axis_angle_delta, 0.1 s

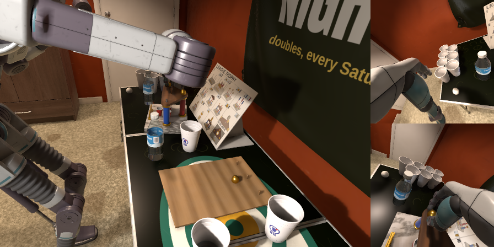R 586 278 180, 0 1 -100, 50 87 1, 18, tips 22 39 153, 34 76 154, 9 79 155. L 314 581 284, 2 2 -100, -87 -50 -3, 119, tips 21 14 152, 30 -130 154, 6 -130 154. Base. Camera 333 -846 624, 26 81 -52, 96 -28 5

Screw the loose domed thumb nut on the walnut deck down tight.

right position: 0.0 0.1 0.0; rotation: 0.00 -0.03 -1.00 22.5; gripper: 0.2; thumb: 0.1 1.5 -0.5; index: -0.1 -0.6 -0.1; middle: 0.0 -1.0 -0.4
left position: 0.0 0.0 0.0
base: 0.0 0.0 0.0
